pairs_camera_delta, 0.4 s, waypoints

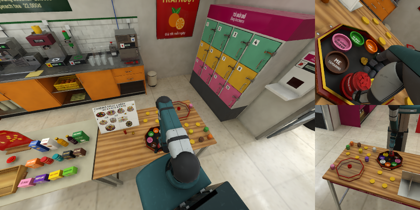R 31 377 1011, 0 67 74, -20 -73 66, 43, tips 16 16 124, 22 76 125, 4 74 125. Base. Head -25 48. Camera 1066, 0 -67 -74

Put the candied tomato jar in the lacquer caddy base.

position x=+20 y=-20 z=-22 rotation rx=-0.1 ry=-0.4 rz=-0.1 grip=+20 thumb thumb_x=+0 thumb_y=-8 thumb_z=+0 index index_x=+0 index_y=+11 index_z=+0 middle middle_x=+0 middle_y=+12 middle_z=+0 | base forward=+0 left=+0 turn_left=+0.0
